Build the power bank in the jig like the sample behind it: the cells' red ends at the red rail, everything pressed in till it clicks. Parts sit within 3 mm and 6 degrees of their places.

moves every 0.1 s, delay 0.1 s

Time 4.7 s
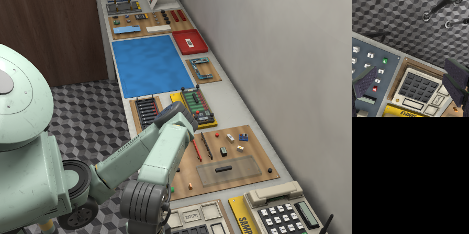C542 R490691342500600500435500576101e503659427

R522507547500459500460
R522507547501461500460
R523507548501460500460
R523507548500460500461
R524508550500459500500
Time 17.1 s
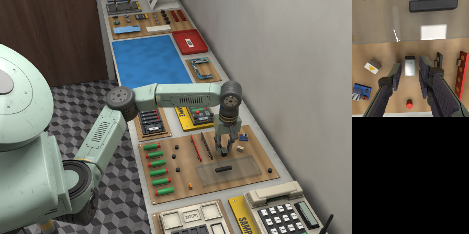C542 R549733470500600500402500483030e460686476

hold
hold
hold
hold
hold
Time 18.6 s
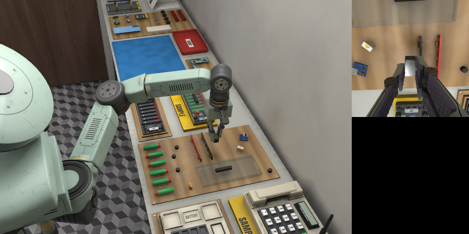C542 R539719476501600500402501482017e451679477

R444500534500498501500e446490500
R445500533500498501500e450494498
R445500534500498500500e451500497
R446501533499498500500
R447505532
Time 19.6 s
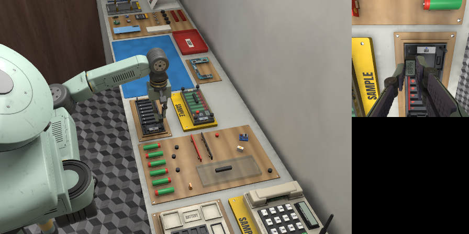C542 R489724506500600500403500477017e407683476

R500511500
hold
hold
R500502501
R500505501500501500500
R500507500
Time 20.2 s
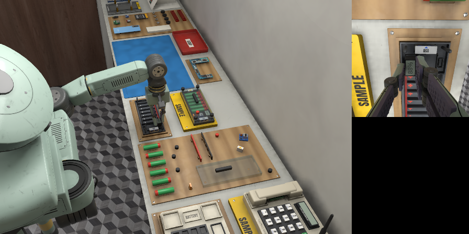C542 R488730507500600500403500477017e405686476

R500506500
R500507500
R500510500
R501512500
R501511500
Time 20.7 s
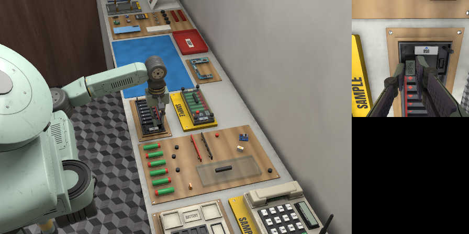C542 R488732507500600500403500477017e405687476

R501511500
hold
hold
R501507500
R501503500
R501501500
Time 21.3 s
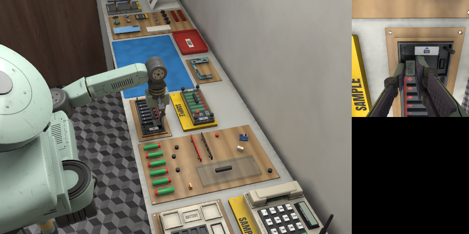C542 R488732507500600500403500477017e405687476

R501500500500500500510
R500500500500500500506
hold
hold
R500498500
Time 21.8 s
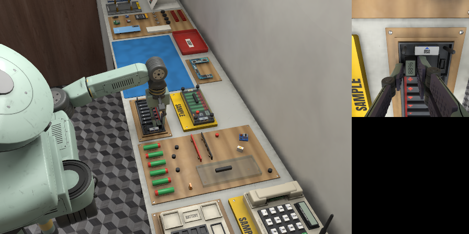C542 R488733508500600500403500477023e405687476

R501488500
R503476499500499500500
R515468496500496500500
R529469494500493500505
R548478490500489500500
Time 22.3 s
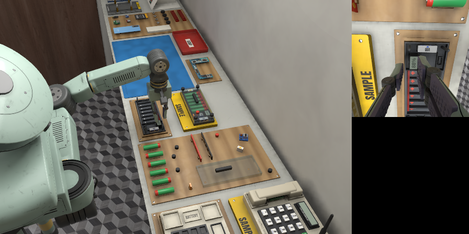C542 R492723507500600500404500474023e408683476

R559489488501484500500
R566497486501478500500
R566500486500473500500
R566500486500468499500
R567500486501464499500
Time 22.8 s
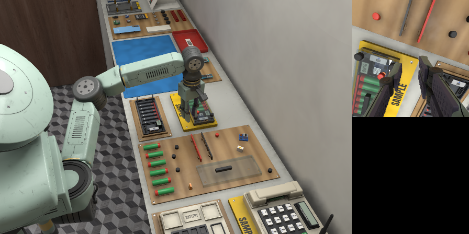C542 R523718500499600499419499441028e434676478

R566501486501464500500
R567501486501465500500
R567502487501469499500
R564504487501474499500
R553511490501480499500
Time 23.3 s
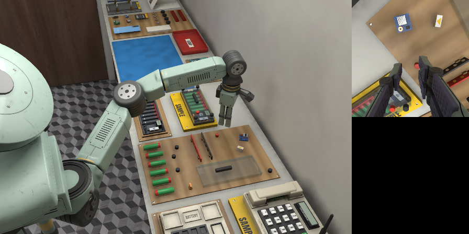C542 R556718493499600500465499406028e468675470

R542517492501485499500
R525521496501490499500
R512520499
R504513501501498499500
hold
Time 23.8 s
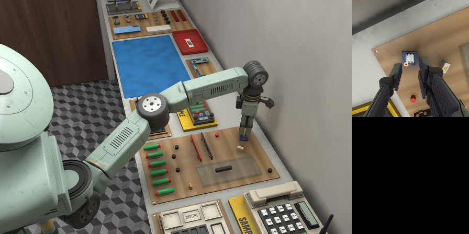C542 R572727490500600500484500401028e487681460

R500500500500500500500
hold
hold
R500506500
R500512501
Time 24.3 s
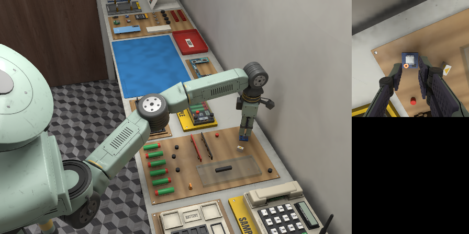C542 R572727490500600500484500401028e487681461

R500515501
R500514501
R499510500
R499506500500500500479
hold
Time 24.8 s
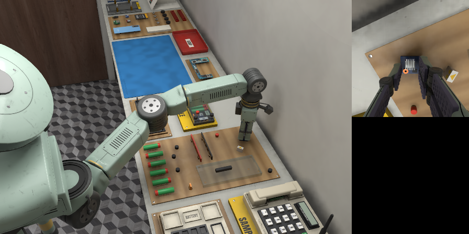C542 R572733490500600500484500401028e486684462

hold
hold
hold
hold
hold
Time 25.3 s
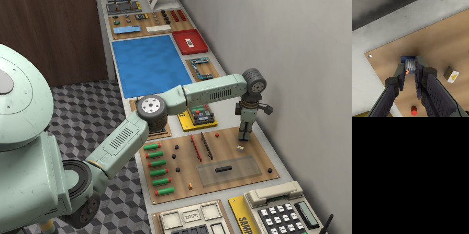C542 R572734490500600500484500401015e486684463

hold
R500498500
R500490500
R499479500
R491469501500499500500
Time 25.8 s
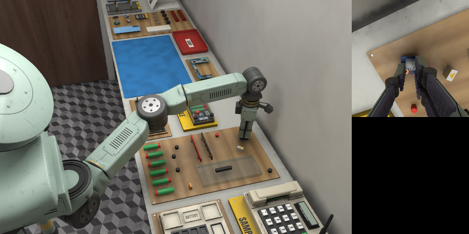C542 R572731490500600500484500401015e486683462

R479466503500498500500
R460471507500497500500
R445482509499496500500
R434492511499494500500
R433498511499492501500
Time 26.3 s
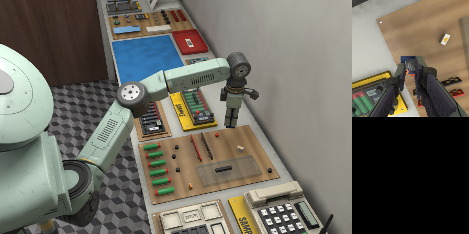C542 R554718493501600501489501401015e471675469

R431501511499490501500
R432501511499489501500
R431500511499489501500
R431500511499488501500
R432500511499489501500
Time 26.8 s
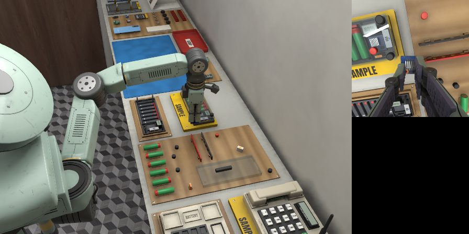C542 R520718498501600501506501400015e436671476

R431501511499490500500
R433504510499492500500
R439508510499494501500
R452517508499496501500
R466524506499497500500
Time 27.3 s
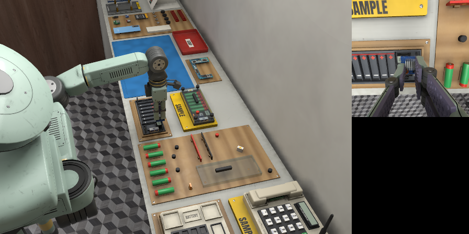C542 R487720504500600501521501402015e405671471

R482526503
R493521501
R500513500
hold
hold
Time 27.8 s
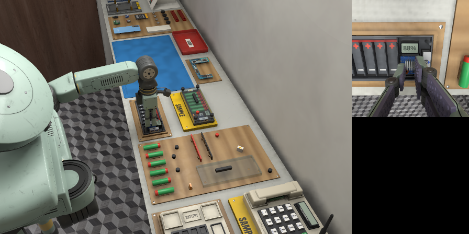C542 R480730505500600500523500403015e397676470

hold
R500502501500499500500
R500505501500499499500
R500507501
R500507500
R500507500
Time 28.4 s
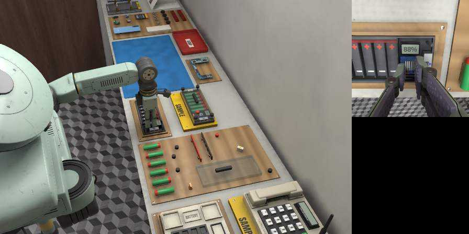C542 R480731505501600500523500403015e396678470

R500508500
R500509500
R500511500
R501511500
hold
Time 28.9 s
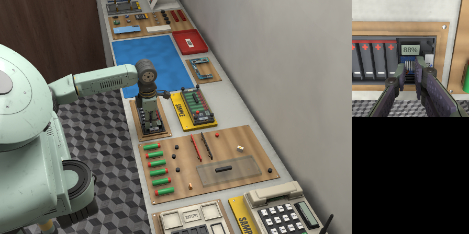C542 R480733505502600501523500403015e396678470

hold
R501506500
R501503500
R501501500
R501500500500500500510
R501500501500500500504
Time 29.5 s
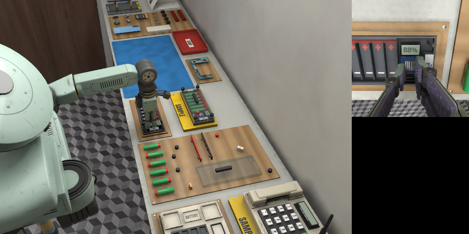C542 R480733505501600500523500403015e396678470

hold
hold
R499498500
R500489500
R502478499500500501500
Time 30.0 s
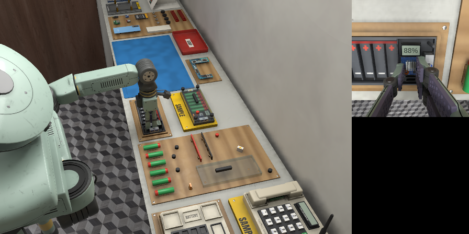C542 R480732505501600500523500403019e396678470

R511470495500501502500
R523468491500503501504
R539476486500506500500
R552486481500508500500
R559495478500511500500
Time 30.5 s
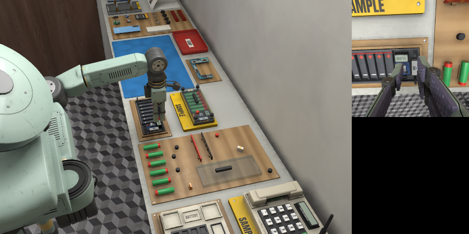C542 R492719501500600500518500402023e405671471

R559499477500514500500
R561500477500517500500
R561500477500519500500
R560501477500520499500
R559501478500521499500
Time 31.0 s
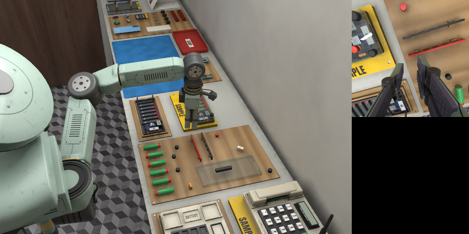C542 R523718489499600500490500401023e432671476

R559501478501520499500
R560501477501518499500
R558502478501515499500
R556504479500513500500
R546511483500510500500
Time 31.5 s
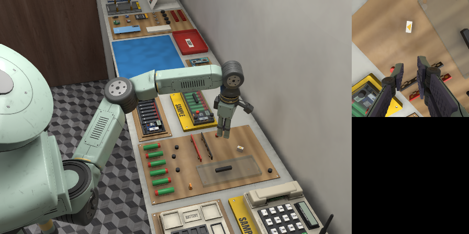C542 R553719477499600500459500409023e461673472

R535516487500507499500
R520519494501504499500
R509518498501502499500
R503512500
hold
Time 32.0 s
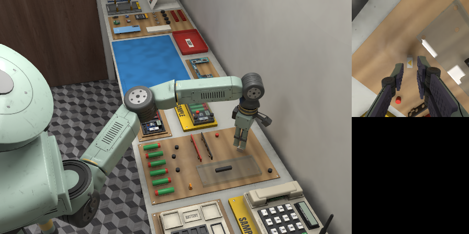C542 R566727472499600500451500413023e477678467

hold
hold
hold
R500506500
R500511500
R500514500
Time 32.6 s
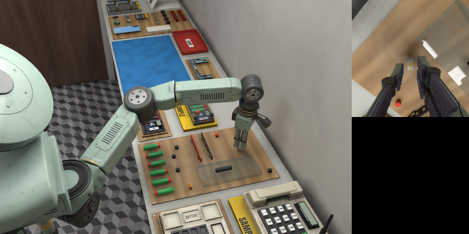C542 R566728472500600501451500413023e476679467

R500513500
R500510500
R500506500500500500477
R500502500
hold
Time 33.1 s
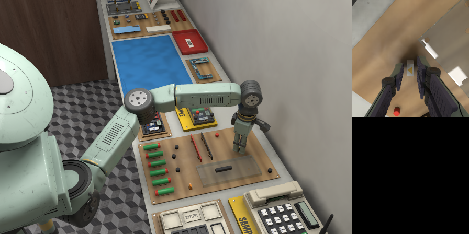C542 R566733472500600500451500413021e476681468

hold
hold
hold
hold
hold
